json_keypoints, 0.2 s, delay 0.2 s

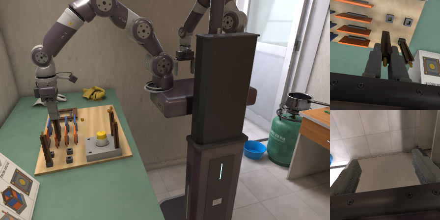R 344 -62 213, 0 0 -100, 0 100 0, 94. L 23 621 186, 0 1 -100, -100 0 0, 17. Base. Camera -858 496 563, 86 -31 -41, -34 -94 1
{"right": {"points": [343.7, -61.8, 333.3, 343.6, -119.2, 213.5, 343.6, -5.2, 213.2]}, "left": {"points": [22.7, 620.6, 306.3, 3.9, 621.5, 186.4, 41.2, 621.5, 186.3]}, "base": [0.0, 0.0, 0.000]}

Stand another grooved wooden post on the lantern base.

{"right": {"points": [343.8, -62.3, 333.3, 343.7, -119.4, 213.3, 343.7, -5.4, 213.3]}, "left": {"points": [40.2, 537.7, 307.3, 25.0, 537.6, 187.3, 55.3, 537.5, 187.3]}}
